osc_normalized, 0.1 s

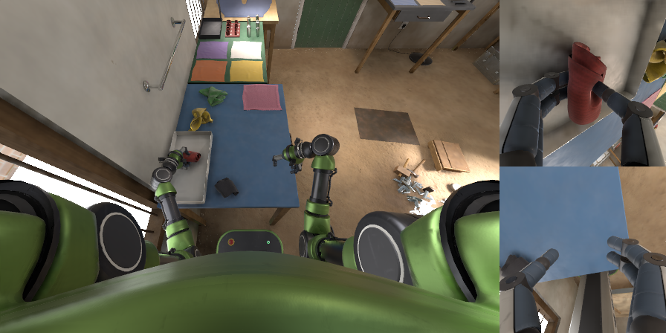R 440 -158 891, 4 14 -99, -25 -96 -14, 66, tips 0 -42 145, 12 41 147, -12 41 146. L 536 333 804, 55 -8 -83, 82 -11 55, 25, tips 0 21 145, 12 -20 147, -12 -21 147. Base. Head 0 63. Camera 95 0 1575, 45 0 -89, 0 -100 0

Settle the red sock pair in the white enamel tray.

[0.000, 0.000, 0.000, 0.000, 0.000, 0.000, -0.04, 0.000, 0.000, 0.000, 0.000, 0.000, 0.000, 0.000, 0.000, 0.000, -0.023, 0.002, 0.002, 0.011, 0.048, 0.000, 0.38, 0.000, 0.015, -0.001, 0.000, -0.007, -0.001, 0.000, -0.008, -0.001, 0.000, 0.000, 0.000, 0.000, 0.000]
